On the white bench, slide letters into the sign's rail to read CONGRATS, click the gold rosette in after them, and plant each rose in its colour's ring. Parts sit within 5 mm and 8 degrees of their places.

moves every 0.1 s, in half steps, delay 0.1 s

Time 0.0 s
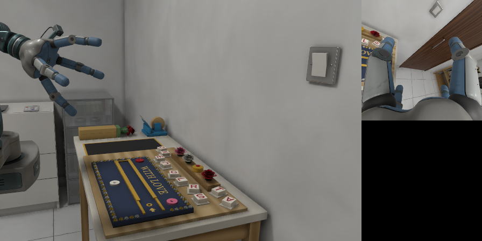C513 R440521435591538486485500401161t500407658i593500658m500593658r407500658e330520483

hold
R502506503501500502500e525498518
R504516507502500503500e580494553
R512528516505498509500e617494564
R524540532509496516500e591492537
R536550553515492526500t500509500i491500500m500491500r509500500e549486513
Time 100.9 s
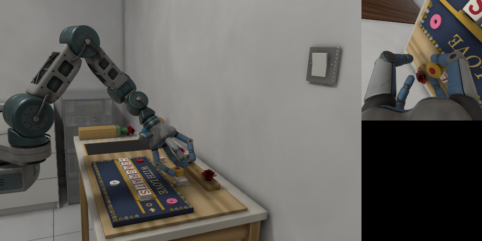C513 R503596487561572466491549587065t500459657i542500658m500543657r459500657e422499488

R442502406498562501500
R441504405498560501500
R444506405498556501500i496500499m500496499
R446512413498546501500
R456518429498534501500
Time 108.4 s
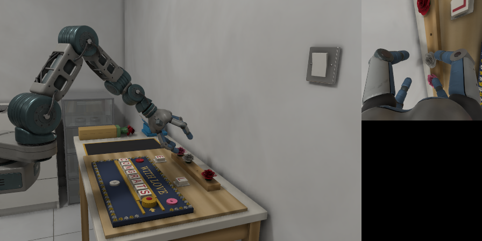C513 R503591544571569514438552559088t500447657i553500657m500553657r447500657e419499498

R525510585502476499500
R516516558502486499500
R511520531503494501500
R505518513
R502510503
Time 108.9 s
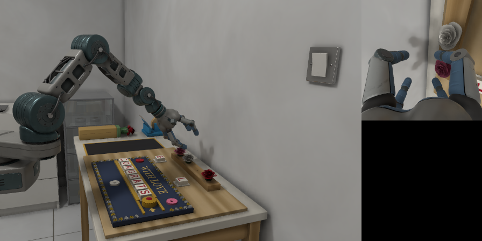C513 R508594564567569528428552546088t500447657i553500657m500553657r447500657e425505506

R499506498
hold
hold
hold
R494502513501500497500
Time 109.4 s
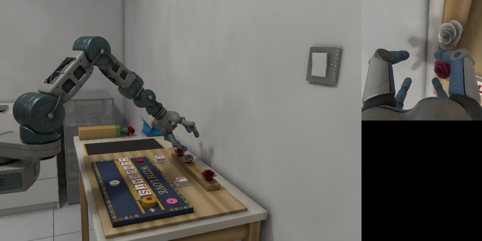C513 R508596564567569528427551546088t500447657i553500657m500553657r447500657e426506507

R490506522
R491510519
R497514506
R501522497
R500526500
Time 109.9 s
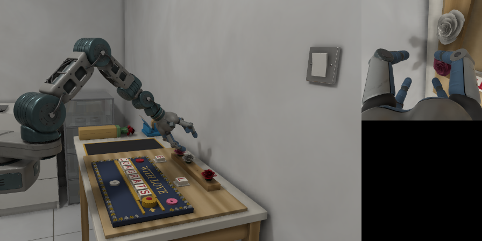C513 R507598568567568529428552546088t500447657i553500657m500553657r447500657e425507510

R500522500
R500516500t500506500i494500500m500494500r506500500
R499510498t500512500i488500500m500488500r512500500
R496506500t500512500i488500500m500488500r512500500
R495504499t500502499i496500499m500496499r504500499
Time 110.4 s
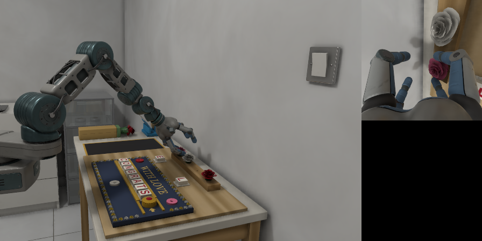C513 R507603568567568528428552546077t500453657i548500658m500548658r452500658e427510512

R494504497t500508497i482500495m500483495r516500495
R494506497t500519493i466500487m500466487r531500487
R496506498t500527489i455500479m500456479r540500480
R499504498t500517492i459500480m500459480r526500486
Rt500485507i500500502m500500502r477500511
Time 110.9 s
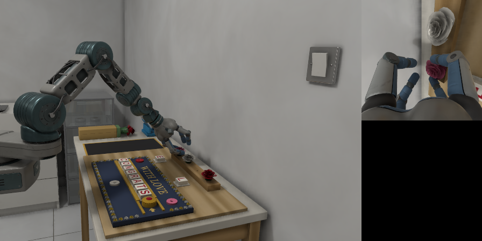C513 R505604567567568529428552546044t500476650i539500656m500539656r485500647e426510512

R500500500
Ri506500504m500506504r472500513
Rt500495502i504500502
Ri501500500m500501500
R500498500i499500499m500499499
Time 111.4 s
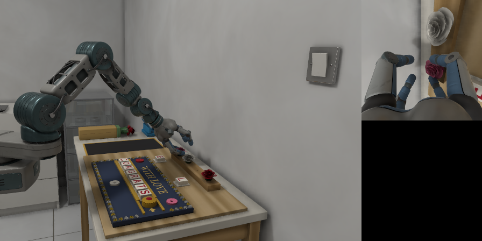C513 R505604567567568529428552546059t500462657i539500658m500539658r463500657e426510512

R500486500
R501472497
R499458482
R497450460i498500499m500498500
R497458420
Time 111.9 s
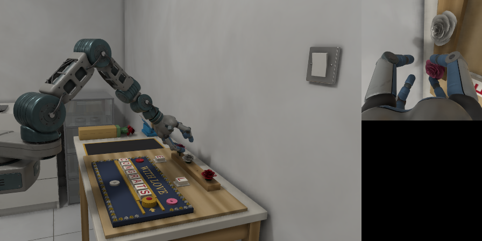C513 R505599566567568529428552546060t500461658i540500658m500540658r462500658e425507509

R495476385i497500499m500497499
R495490366i496500499m500495499
R494496364i495500499
R494498364i494500499m500494499
R493498362e479486401
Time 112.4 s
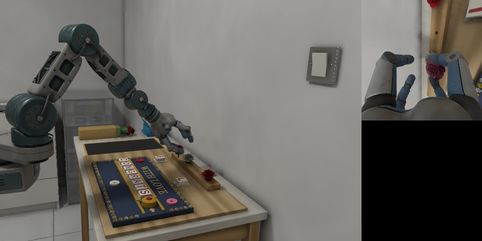C513 R504593537568568529428552546061t500461658i541500658m500541658r462500658e420497487

R493500362i494500499m500494499
R494500364i494500499m500493498
R495502366i493500499
R494500364m500493498
R493502362i493500498
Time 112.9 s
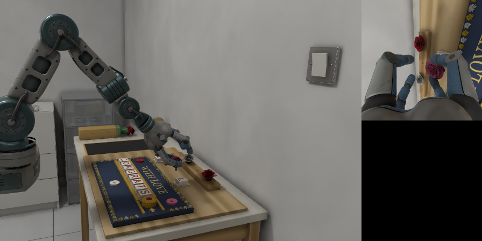C513 R502593500568568528428552546059t500461658i540500658m500540658r462500658e415494463

R495504366
R495508382m500493498
R496512403
R496522435
R499528466
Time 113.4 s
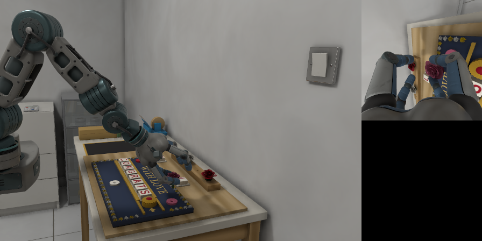C513 R501594468568568528428552546059t500461658i538500657m500539657r462500658e411495443

R500522488m500494499
R500514496500500500500
hold
hold
hold
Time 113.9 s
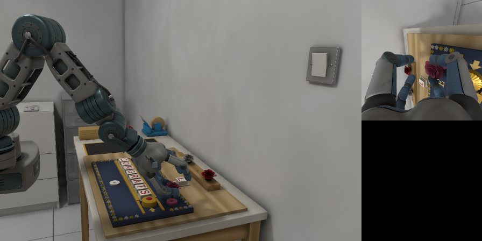C513 R500599463568568529428552546057t500461658i538500657m500538657r462500658e414498440

R499506503i495500499
R499512503
R501516502m500496499
R500518500i496500499
R500516500
